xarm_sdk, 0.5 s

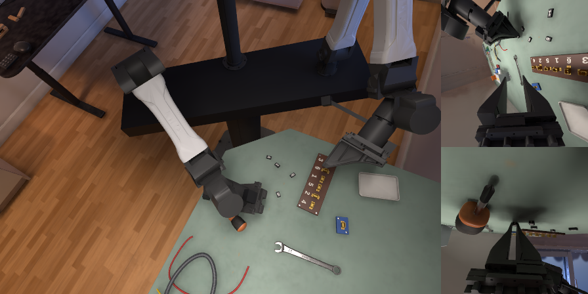R 486 1 16, 28 69 -67, -93 38 1, 9. L 421 185 137, 59 -63 -51, -34 38 -86, 33. Camera 610 -7 738, -41 -10 -90, 10 98 -16
right.set_servo_cartesian([486.4, 0.7, 16.1, 179.3, 48.1, -112.7])
right.set_gripper_position(101)
left.set_servo_cartesian([420.6, 185.4, 137.5, -120.4, 0.5, -136.9])
left.set_gripper_position(375)

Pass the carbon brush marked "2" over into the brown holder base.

right.set_servo_cartesian([483.0, 43.6, 86.5, 156.1, 50.5, -119.9])
right.set_gripper_position(60)
left.set_servo_cartesian([472.3, 152.2, 122.3, -118.7, -9.2, -134.6])
left.set_gripper_position(284)
